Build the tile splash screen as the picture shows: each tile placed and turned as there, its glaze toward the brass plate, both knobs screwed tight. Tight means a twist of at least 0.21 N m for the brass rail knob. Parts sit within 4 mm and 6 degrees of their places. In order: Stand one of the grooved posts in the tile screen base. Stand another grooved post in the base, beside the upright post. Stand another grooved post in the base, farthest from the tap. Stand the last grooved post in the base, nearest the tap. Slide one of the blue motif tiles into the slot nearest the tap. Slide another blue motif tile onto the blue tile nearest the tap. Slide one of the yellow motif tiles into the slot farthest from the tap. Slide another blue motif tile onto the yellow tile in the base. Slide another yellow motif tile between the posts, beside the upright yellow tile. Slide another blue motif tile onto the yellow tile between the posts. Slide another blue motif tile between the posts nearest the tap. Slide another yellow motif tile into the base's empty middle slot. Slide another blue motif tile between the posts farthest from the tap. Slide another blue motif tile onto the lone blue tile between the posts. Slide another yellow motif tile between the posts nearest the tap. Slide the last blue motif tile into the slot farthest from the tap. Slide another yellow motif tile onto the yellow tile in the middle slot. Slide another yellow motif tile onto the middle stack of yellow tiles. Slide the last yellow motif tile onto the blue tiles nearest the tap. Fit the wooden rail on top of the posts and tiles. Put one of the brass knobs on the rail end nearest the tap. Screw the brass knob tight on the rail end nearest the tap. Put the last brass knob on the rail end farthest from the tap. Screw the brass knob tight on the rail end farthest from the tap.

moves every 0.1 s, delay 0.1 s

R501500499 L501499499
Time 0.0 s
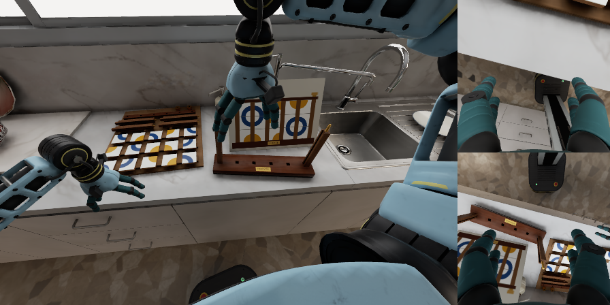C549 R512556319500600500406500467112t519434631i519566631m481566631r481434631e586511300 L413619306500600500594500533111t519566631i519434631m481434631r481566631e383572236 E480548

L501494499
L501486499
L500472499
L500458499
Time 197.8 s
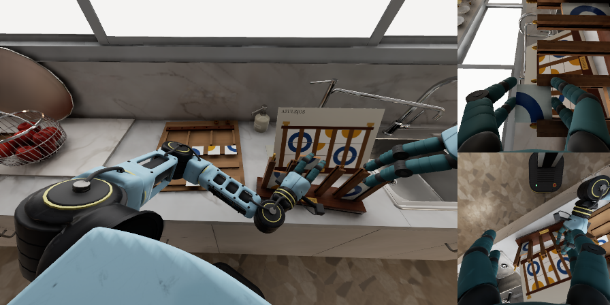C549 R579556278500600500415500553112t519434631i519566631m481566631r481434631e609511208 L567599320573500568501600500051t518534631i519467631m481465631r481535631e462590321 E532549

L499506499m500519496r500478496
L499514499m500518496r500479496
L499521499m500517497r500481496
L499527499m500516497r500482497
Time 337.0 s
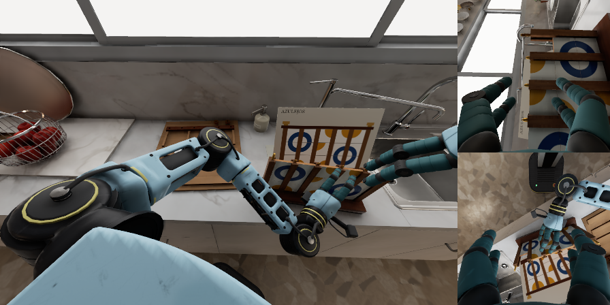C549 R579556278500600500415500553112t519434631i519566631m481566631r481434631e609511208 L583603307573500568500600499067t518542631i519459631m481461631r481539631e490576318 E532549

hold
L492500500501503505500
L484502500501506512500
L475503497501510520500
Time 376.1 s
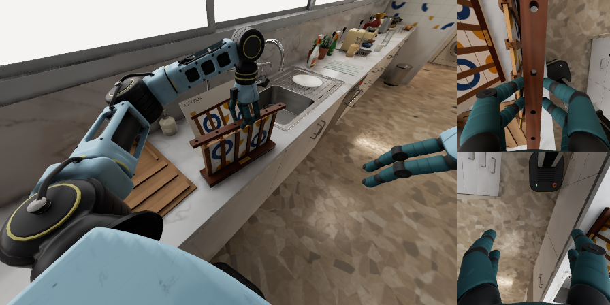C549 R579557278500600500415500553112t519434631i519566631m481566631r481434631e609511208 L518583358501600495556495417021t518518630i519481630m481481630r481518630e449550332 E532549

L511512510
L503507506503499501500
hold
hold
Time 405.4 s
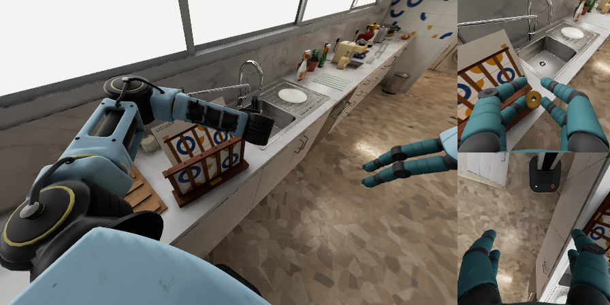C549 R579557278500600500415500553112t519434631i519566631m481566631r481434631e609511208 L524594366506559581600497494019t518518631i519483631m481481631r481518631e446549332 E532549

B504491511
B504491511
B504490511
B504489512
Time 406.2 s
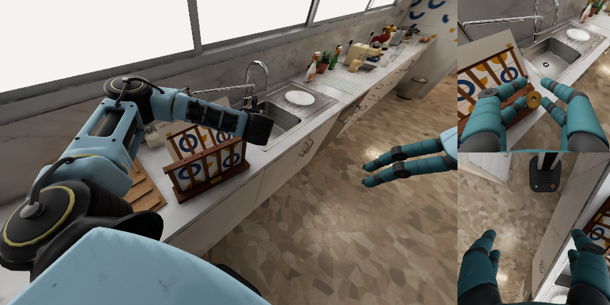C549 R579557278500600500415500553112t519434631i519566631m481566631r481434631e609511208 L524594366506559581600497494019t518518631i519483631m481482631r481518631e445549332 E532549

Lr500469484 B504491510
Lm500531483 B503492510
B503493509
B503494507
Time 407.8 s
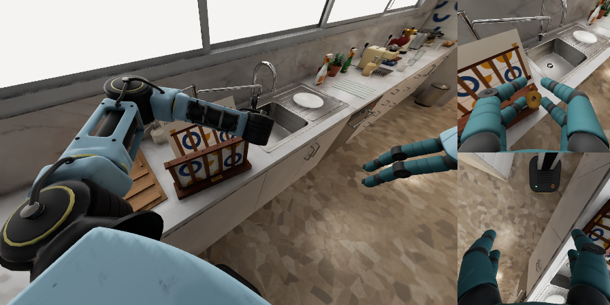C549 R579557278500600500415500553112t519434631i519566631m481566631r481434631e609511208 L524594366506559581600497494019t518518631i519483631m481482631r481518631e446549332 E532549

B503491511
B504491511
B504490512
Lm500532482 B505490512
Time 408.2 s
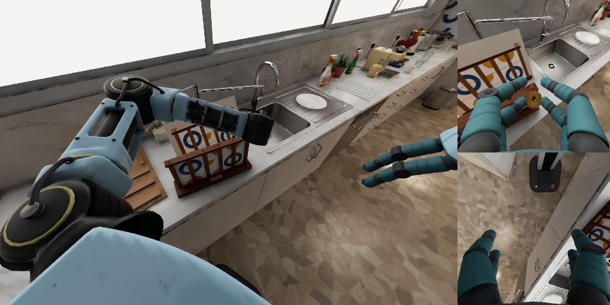C549 R579557278500600500415500553112t519434631i519566631m481566631r481434631e609511208 L524594366506559581600497494019t518518631i519483631m481482631r481518631e446549332 E532549

B505490512
Lr500468482 B504490511
B504490511
B504490511
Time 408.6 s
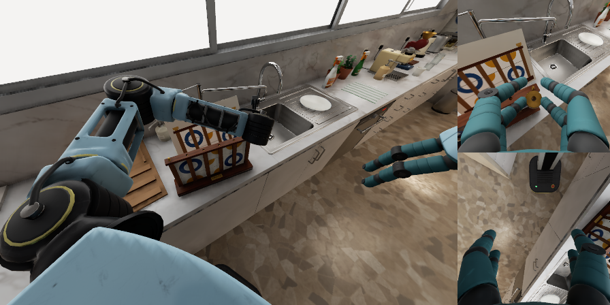C549 R579557278500600500415500553112t519434631i519566631m481566631r481434631e609511208 L524594366506559581600497494019t518518631i519483631m481482631r481518631e445549332 E532549

B504491510
B503492509
B503493508
B502494507
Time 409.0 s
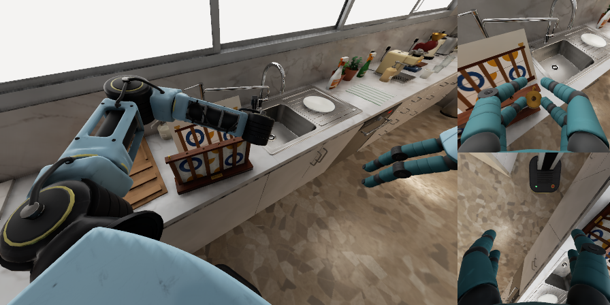C549 R579557278500600500415500553112t519434631i519566631m481566631r481434631e609511208 L524594366506559581600497494019t518518631i519483631m481482631r481518631e445549332 E532549

B502495506
B501497504
B501498503
hold
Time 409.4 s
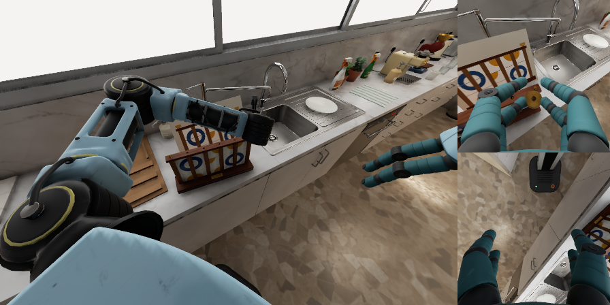C549 R579557278500600500415500553112t519434631i519566631m481566631r481434631e609511208 L524594366506559581600497494019t518518631i519483631m481482631r481518631e445549332 E532549

Lm500533482
hold
hold
L501502500502493499500
L502506501504486497500
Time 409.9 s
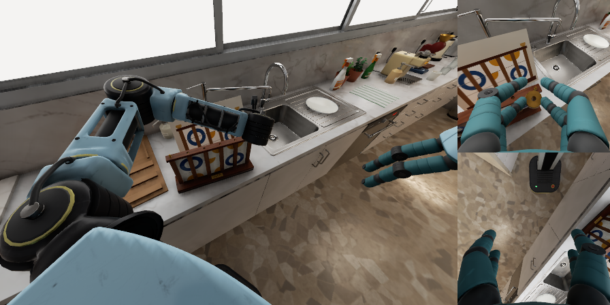C549 R579557278500600500415500553112t519434631i519566631m481566631r481434631e609511208 L524594366506559581600497494019t518518631i519483631m481482631r481518631e446549332 E532549

L505513503507476493500
L508518504510470489500
L511522504513462484500r500467482
L514523503515457480500
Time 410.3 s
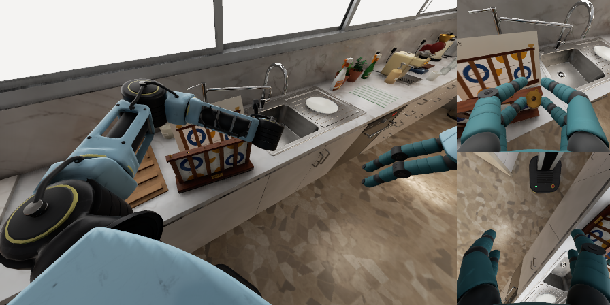C549 R579557278500600500415500553112t519434631i519566631m481566631r481434631e609511208 L525597368493554584599491514019t518518631i519483631m481482631r481518631e455552333 E532549

L515522500514453476500
L516519498512452474500
L514516497508452472500
L513513496504452470500r500467481e550514477
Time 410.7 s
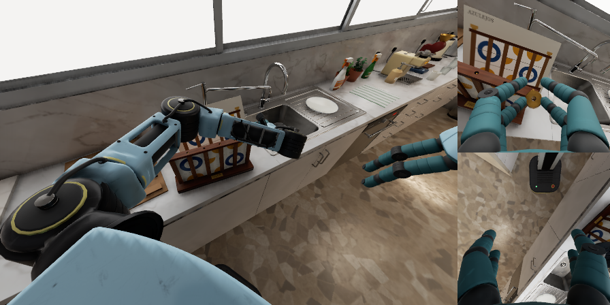C549 R579557278500600500415500553112t519434631i519566631m481566631r481434631e609511208 L529604369464547580576465555019t518518631i519483631m481482631r481518631e474562329 E532549

L511510495500454469500e541506479
L510507495497455469500m500533481e536498481
L509504495494457469500e527496484
L507502495492459469500
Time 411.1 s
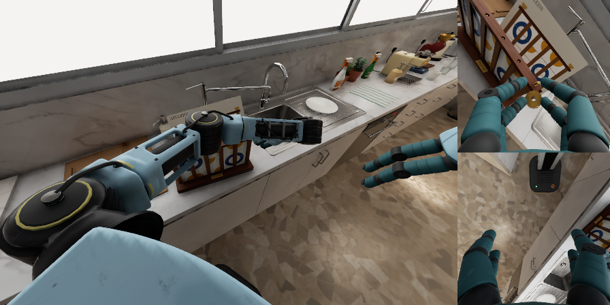C549 R579557278500600500415500553112t519434631i519566631m481566631r481434631e609511208 L532608368445561557525447581019t518518631i519483631m481482631r481518631e488565322 E532549

L506500495490460469500
L504499495488461470500
L503498495486462470500
L501498496485463471500
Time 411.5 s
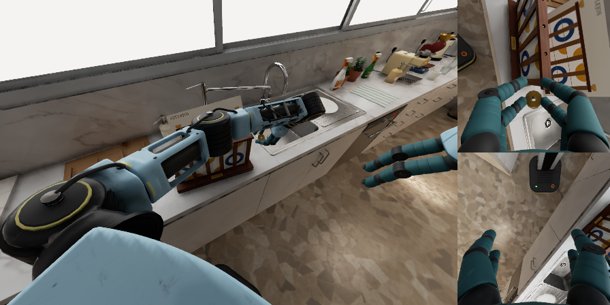C549 R579557277500600500415500553112t519434631i519566631m481566631r481434631e609511208 L535609366451583525469456585019t518518631i519483631m481482631r481518631e492563320 E532549

L500497496484464471500
L499497496483464472500
L498496497482464472500
L497496497481464473500m500534481
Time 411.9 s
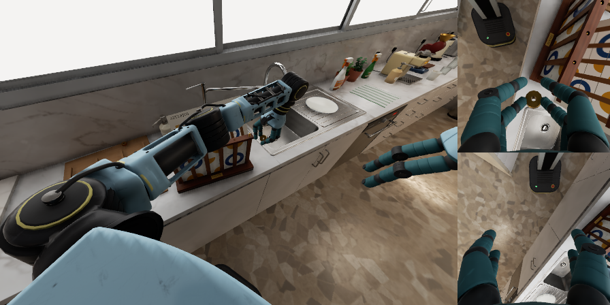C549 R579557277500600500415500553112t519434631i519566631m481566631r481434631e609511208 L537609364476597494428486568019t518518631i519483631m481482631r481518631e488563323 E532549

L497496497480464474500
L496496497478464474500
L495496497478464475500
L494496498477463475500
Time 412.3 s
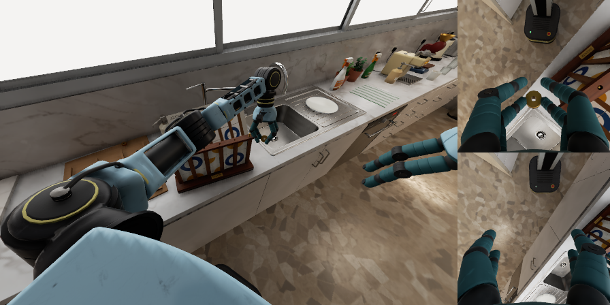C549 R579557277500600500415500553112t519434631i519566631m481566631r481434631e609511208 L538608362511595470409521534019t518518631i519483631m481482631r481518631e477569326 E532549

L493496498477463476500
L492496498476462477500e456541489
L491496498476461478500
L491497499475460479500
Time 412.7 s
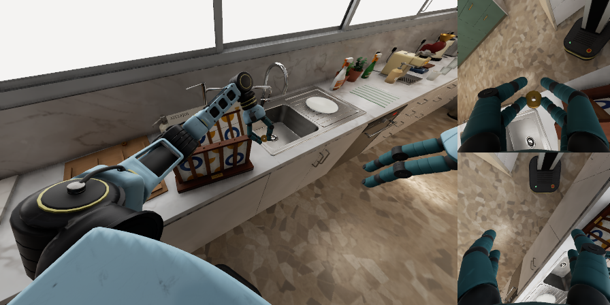C549 R579557277500600500415500553112t519434631i519566631m481566631r481434631e609511207 L538607362549578460413548488019t518518631i519483631m481482631r481518631e464582325 E532549

L491497499475459481500
L491498499474458482500
L490498499474457483500
L490498499475456484500
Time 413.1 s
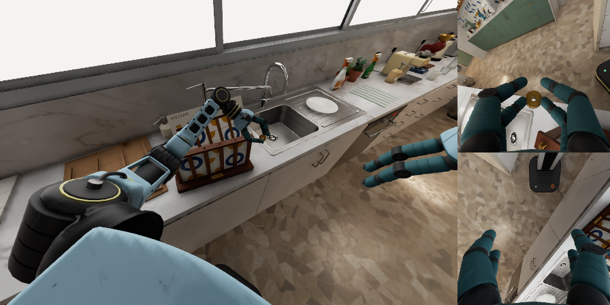C549 R579557278500600500415500553112t519434631i519566631m481566631r481434631e609511208 L536605362579555471441554440019t518518631i519483631m481482631r481518631e451596317 E532549

L490498499475455486500
L490498500476454488500r500466481
L490498501476454490500
L490498502477453492500e492523456
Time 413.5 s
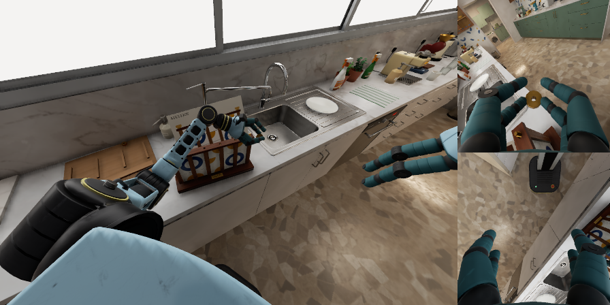C549 R579557278500600500415500553112t519434631i519566631m481566631r481434631e609511208 L534605364593538502486538408019t518518631i519483631m481482631r481518631e441607303 E532549

L490498503478453494500e505522459
L490498504479453496500e521522461
L490498506481453498500e536520466
L489498508482453500500
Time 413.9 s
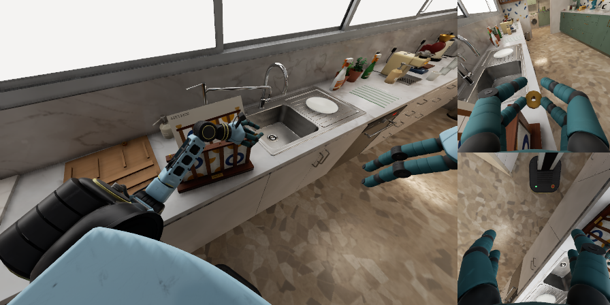C549 R579557278500600500415500553112t519434631i519566631m481566631r481434631e610511208 L530605366585537538536513408019t518518631i519483631m481482631r481518631e440614290 E532549

L489499508483454502500
L489499509484456504500m500534480
L491500507487460505500
L493500506490465505500
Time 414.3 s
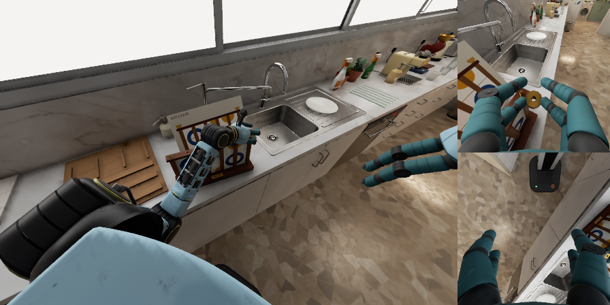C549 R579557278500600500415500553112t519434631i519566631m481566631r481434631e609511208 L526606370558548565575498434019t518518631i519483631m481482631r481518631e455619282 E532549

L495501503493473504500
L497500502496480503500
L498499500498487502500m500535480
hold
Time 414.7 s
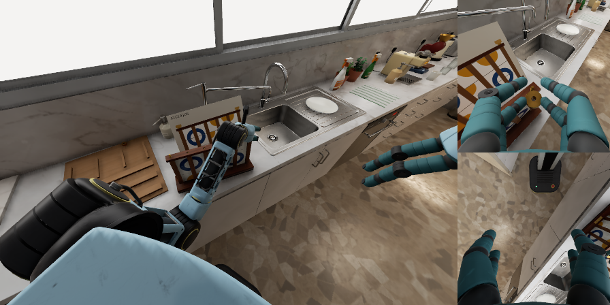C549 R579557278500600500415500553112t519434631i519566631m481566631r481434631e609511208 L524606373533557575593496463019t518518631i519483631m481482631r481518631e468618280 E532549

L499499499
hold
hold
hold
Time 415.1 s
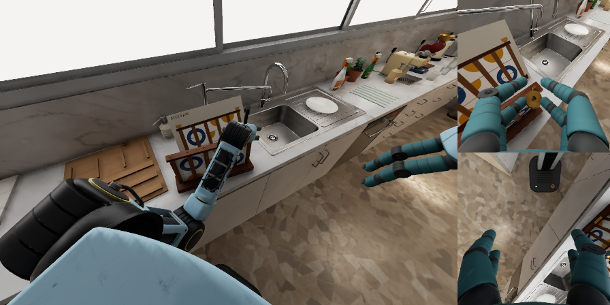C549 R579557278500600500415500553112t519434631i519566631m481566631r481434631e609511208 L524606373527558577595497469019t518518631i519483631m481482631r481518631e470617280 E532549

hold
L500499500
L500500502
L501501504501500501500
L502501506
L502501506
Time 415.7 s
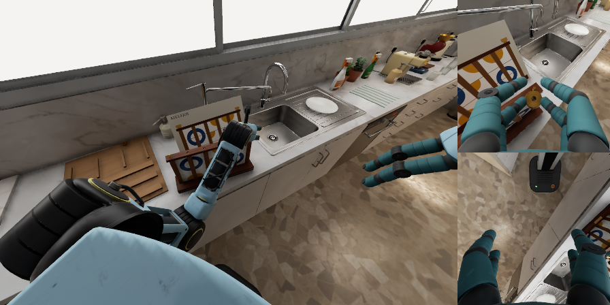C549 R579557278500600500415500553112t519434631i519566631m481566631r481434631e609511208 L524607374527558577595497469019t518518631i519483631m481482631r481518631e470617280 E532549

L502500506501500501500r500466480
L502501506
L502500506502500501500
L502501506
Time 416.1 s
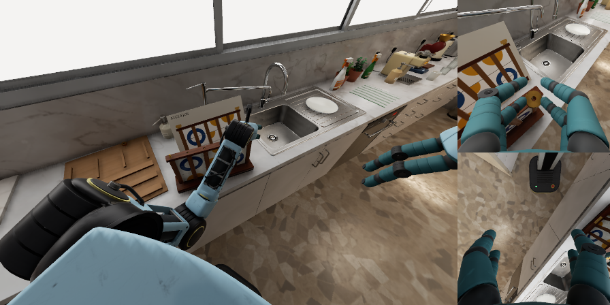C549 R579557278500600500415500553112t519434631i519566631m481566631r481434631e609511208 L525607376526558577595499469019t518518631i519483631m481482631r481518631e471616282 E532549

L502501506
L501501506
L501501506501500501500
L502501506
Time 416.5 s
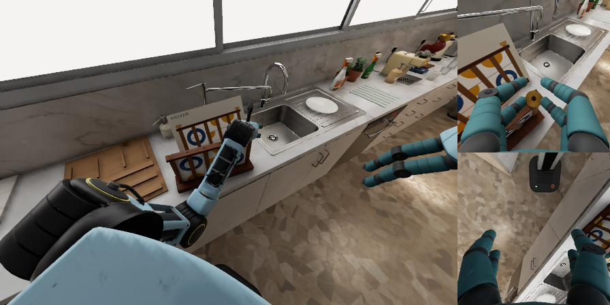C549 R579557278500600500415500553112t519434631i519566631m481566631r481434631e609511208 L526608378526557578595500469019t518518631i519483631m481482631r481518631e472616283 E532549

L502500506
L502500506501500501500
L501501504
L500502502
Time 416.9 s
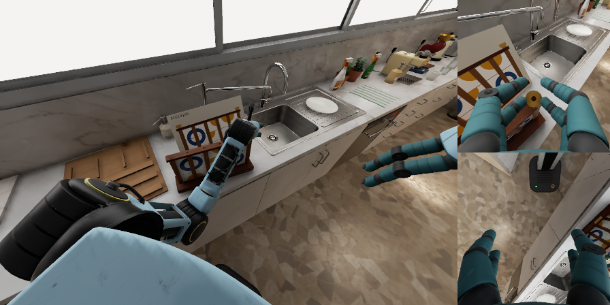C549 R579557278500600500415500553112t519434631i519566631m481566631r481434631e609511208 L527608380525557578595501469019t518518631i519483631m481482631r481518631e472615284 E532549

L499502500
L499503499r500465480
L499504499
L499506499e495501501
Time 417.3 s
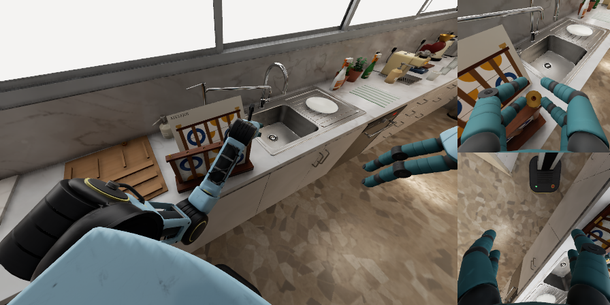C549 R579557278500600500415500553112t519434631i519566631m481566631r481434631e609511208 L527609381525556579595502469019t518518631i519483631m481482631r481518631e472615285 E532549

L499508499
L499499500e501500501
Lr500467481e504499500
L499498502500500500500
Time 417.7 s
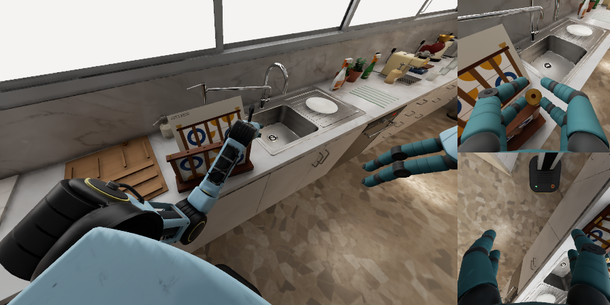C549 R579557278500600500415500553112t519434631i519566631m481566631r481434631e609511209 L527609381525556579595501469019t518518631i519483631m481483631r481517630e472615285 E532549

hold
Lm500534481r500468482
L498499498
Lm500533481
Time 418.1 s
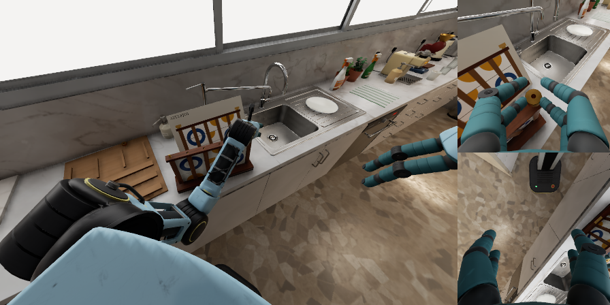C549 R579557278500600500415500553112t519434631i519566631m481566631r481434631e609511208 L527609381525556579595502469019t518518631i519483631m481483631r481517631e472615284 E532549

L498500498
hold
L499501497m500533482r500469483
hold
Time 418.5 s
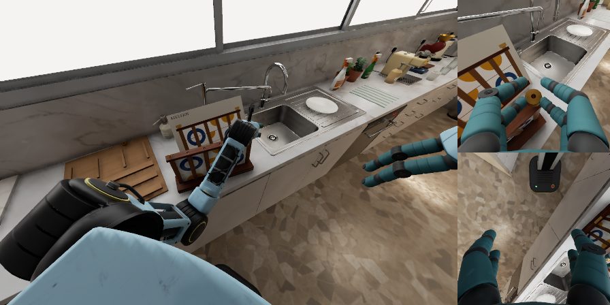C549 R579557278500600500415500553112t519434631i519566631m481566631r481434631e609511208 L527609381525556579595502469019t518518631i519483631m481483631r481517631e472615284 E532549

L500500497
L501500499
L502500500
L501500501r500470484
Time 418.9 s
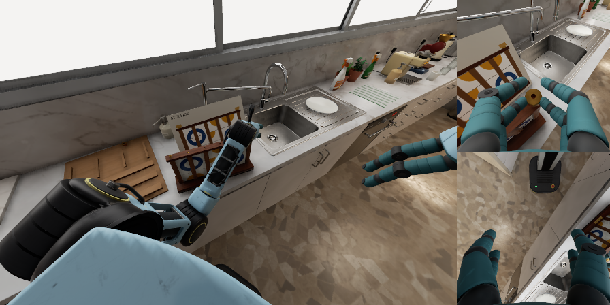C549 R579557278500600500415500553112t519434631i519566631m481566631r481434631e609511208 L527609380525556579595502469019t518518631i519483631m481483631r481517631e472616284 E532549

L501500502m500532482
L499501502m500532483
L498501502r500470485
L497501502
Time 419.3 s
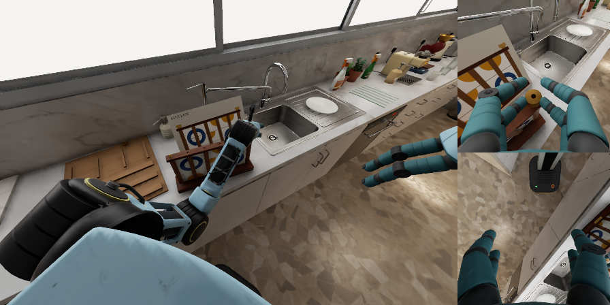C549 R579557278500600500415500553112t519434631i519566631m481566631r481434631e609511208 L528609381525556579595502469019t518518631i519483631m481483631r481517631e473615284 E532549

L496501501
Lr500470485
L496501499r500470485
Lm500531484r500470485
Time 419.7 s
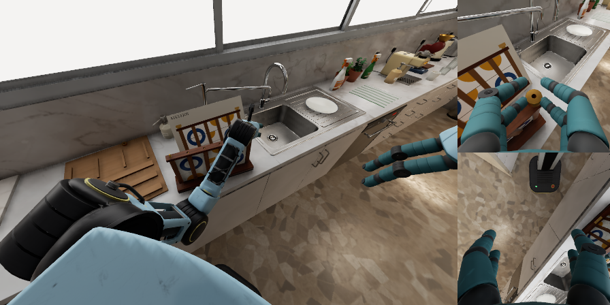C549 R579557278500600500415500553112t519434631i519566631m481566631r481434631e609511209 L527609381525556579595501469019t518518631i519483631m481484631r481517631e472615285 E532549

L497501498m500530484
L499502499r500470485
L499503500
L500505500
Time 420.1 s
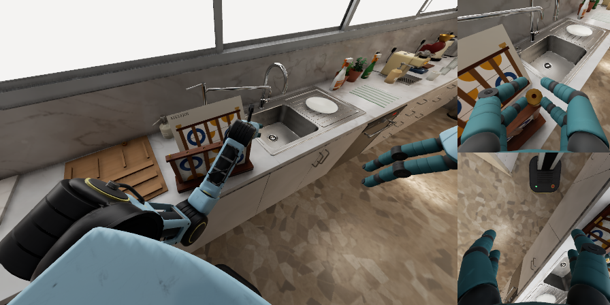C549 R579557278500600500415500553112t519434631i519566631m481566631r481434631e609511208 L527609381525556579595501469019t518518631i519483631m481484631r481518631e472616284 E532549

L499507500m500529485
L499509501r500471485
L499500501500500500500
hold
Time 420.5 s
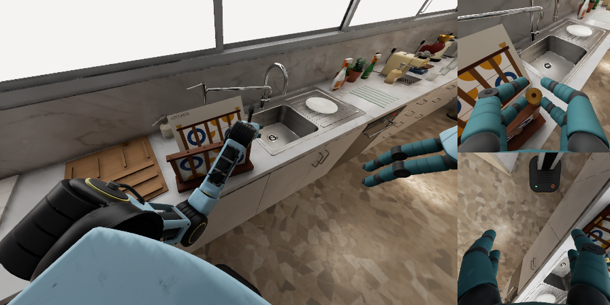C549 R579557278500600500415500553112t519434631i519566631m481566631r481434631e609511209 L527610381525556579595501469019t518518631i519483631m481484631r481517631e472616284 E532549

Lm500528486r500472486
hold
Lm500527486
hold
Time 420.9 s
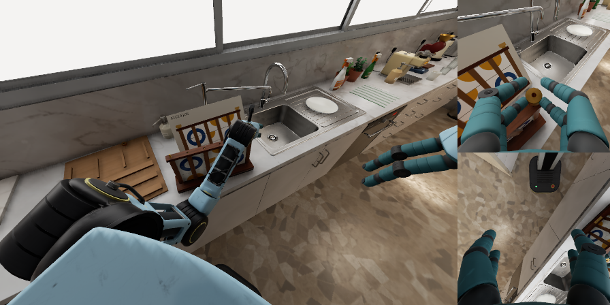C549 R579557278500600500415500553112t519434631i519566631m481566631r481434631e609511208 L527609381525556579595501469019t518518631i519483631m481484631r481517631e472615284 E532549

Lm500527487r500473487
Lm500526487
L498500499
L497501498
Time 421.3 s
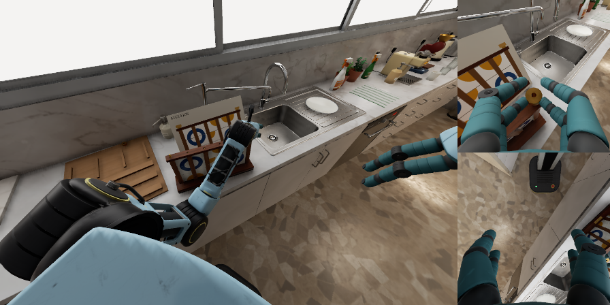C549 R579557278500600500415500553112t519434631i519566631m481566631r481434631e609511208 L527609381525556579595501469019t518518631i519483631m481484631r481517631e472616284 E532549

L497501497m500526488
L499501497m500525488r500474488
L501500497
L502500499
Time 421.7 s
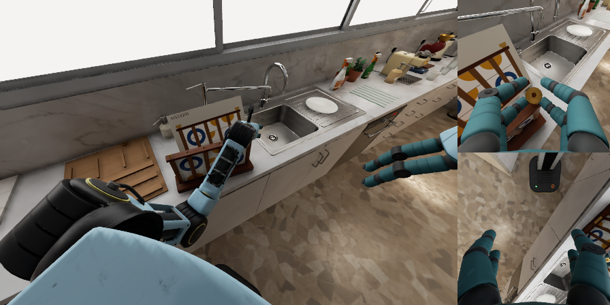C549 R579557278500600500415500553112t519434631i519566631m481566631r481434631e609511208 L527610380525556579595502469019t518518631i519483631m481484631r481517631e472616283 E532549

L503500500r500475488
L503501502m500524489
L502501503
L500501504
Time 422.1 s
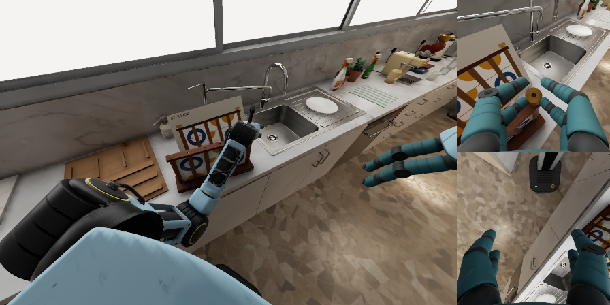C549 R579557278500600500415500553112t519434631i519566631m481566631r481434631e609511208 L528610381525556579595502469019t518518631i519483631m481484631r481517631e473616283 E532549

L498501504r500476489
L496501504m500523490
L495501502
L494501500
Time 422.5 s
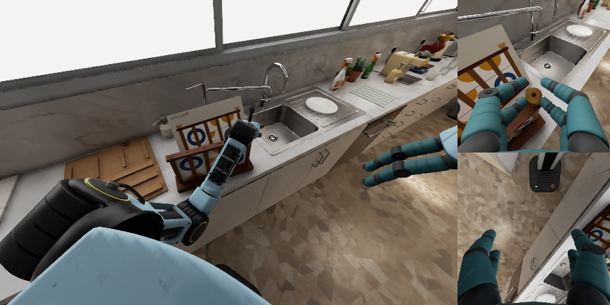C549 R579557278500600500415500553112t519434631i519566631m481566631r481434631e609511209 L528610382525556579595502469019t518518631i519483631m481484631r481517631e473615284 E532549

L494502498m500522490
L495502497r500477489
L497502497r500477490
L499502497
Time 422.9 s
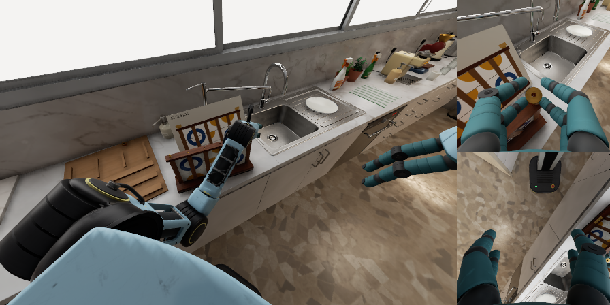C549 R579557278500600500415500553112t519434631i519566631m481566631r481434631e609511208 L526610381525555579595501469019t518518631i519483631m481484631r481517631e472616284 E532549

L501503499m500521490
L501505500m500521491
L501507500r500478490
L500509500m500521491
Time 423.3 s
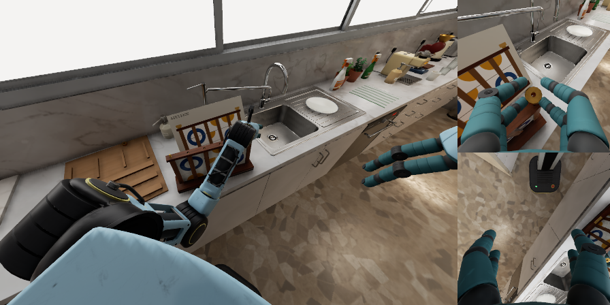C549 R579557278500600500415500553112t519434631i519566631m481566631r481434631e609511209 L527610381525555579595502469019t518518631i519483631m481483631r481516631e472616283 E532549

L500499500m500520491r500480491
hold
Lm500504498r500499500
Lm500492503r500510504
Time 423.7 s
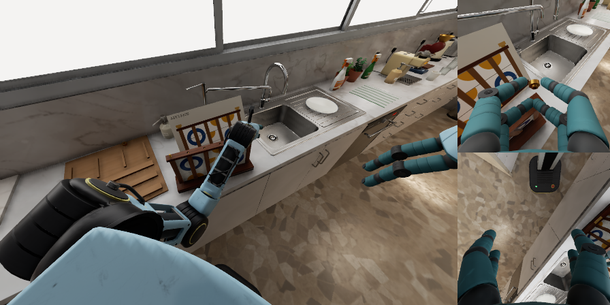C549 R579557278500600500415500553112t519434631i519566631m481566631r481434631e609511208 L527610381525556579595502469019t518518631i519483631m481493627r481505626e472616283 E532549

Lm500489503r500512504
Lm500490503
Lr500506502
L499497499m500497501r500503501
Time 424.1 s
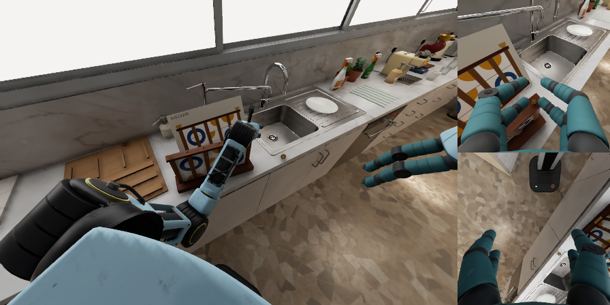C549 R579557278500600500415500553112t519434631i519566631m481566631r481434631e609511208 L527610381525556579595501469019t518518631i519483631m481484630r481516630e473616283 E532549

L499494500
L499491499
L499490498
L499492497
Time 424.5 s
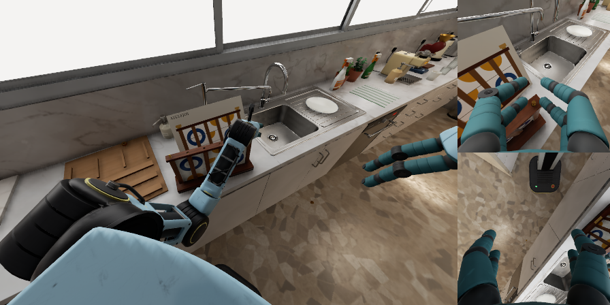C549 R579557278500600500415500553112t519434631i519566631m481566631r481434631e609511208 L527609381525556579595501469019t518518631i519483631m481482631r481517631e473615283 E532549

hold
L499497499
hold
hold
